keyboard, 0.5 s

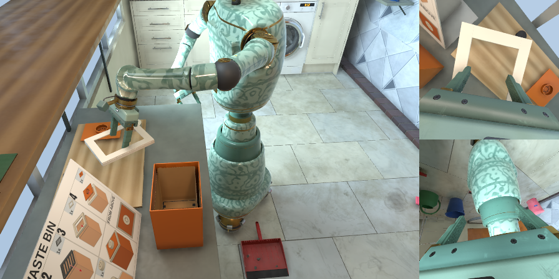R -98 983 1494, 50 77 -40, 63 -1 78, 110. L -297 632 767, -27 94 -22, -63 0 78, 79. Base. Camera 1672, 0 64 77, 100 -1 0

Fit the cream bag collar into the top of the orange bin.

L> d69 r44 s78 q19 z31
